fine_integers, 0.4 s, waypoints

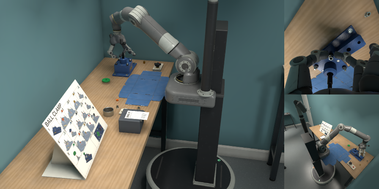R 594 -361 91, 0 0 -100, -69 -72 0, 13, tips 0 -20 158, 30 116 163, 0 17 160, -30 118 162. Base. Camera -110 1823 953, 21 -87 -45, -97 -23 -1
59413,-36143,9094,29136,-11747,-32,1339,0,-1987,15803,3034,11635,16321,0,1682,16012,-3034,11846,16250,0,0,0

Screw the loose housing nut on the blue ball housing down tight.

57425,-33005,8916,29144,-11749,-2,1337,0,-1995,15807,3034,12449,15718,0,1639,16013,-3034,12475,15745,0,0,-10
